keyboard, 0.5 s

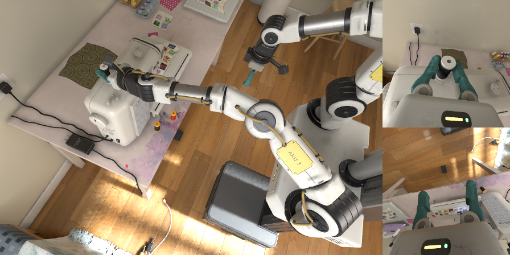R 285 634 521, 0 100 0, -39 0 -92, 72. L -201 612 477, -78 34 52, 56 0 83, 20. Camera 950, 11 90 43, 99 -12 0

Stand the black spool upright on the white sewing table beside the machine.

L> r45 s1 x1
